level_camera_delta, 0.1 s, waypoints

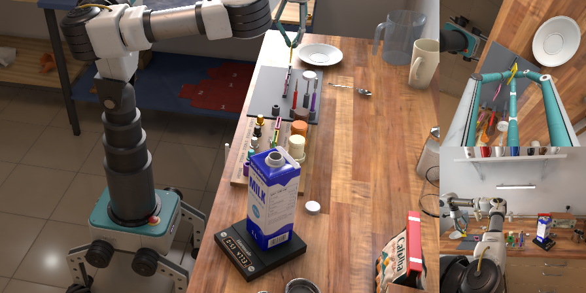R 220 746 1400, 0 100 0, 98 0 -21, 0, tips 0 -7 199, 4 3 199, -4 3 199. Base. Camera 1770, 0 63 77, 100 0 0

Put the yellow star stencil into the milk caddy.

R486458429500499500516t500516494i481487491m519487491 B500500500
